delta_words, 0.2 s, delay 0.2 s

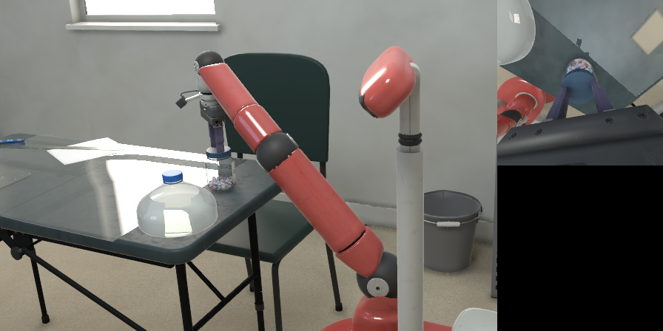R -134 589 1839, 0 100 1, -34 -1 94, 42. Camera 1452, -3 34 94, 100 8 0

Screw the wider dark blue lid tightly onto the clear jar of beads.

R left 3 down 5 away 3 cw 6 close 1
